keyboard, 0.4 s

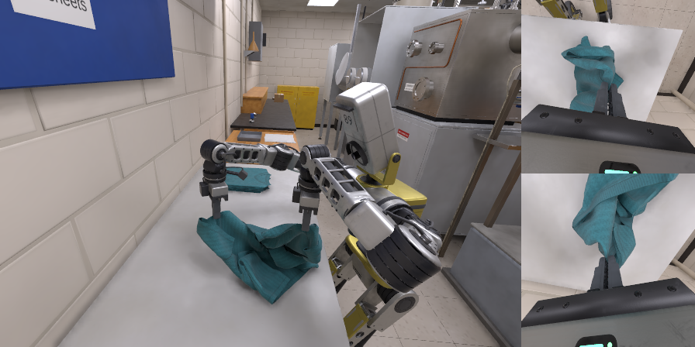R -125 427 635, -1 100 -1, 42 -1 -91, 4. L 145 405 559, 1 100 0, -22 0 -98, 4. Base. Camera 1501, 2 41 91, 100 -4 0

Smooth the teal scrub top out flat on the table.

R> d1 r29 w27 i1 e15 l1 x3 L> r26 s16 e7 x3
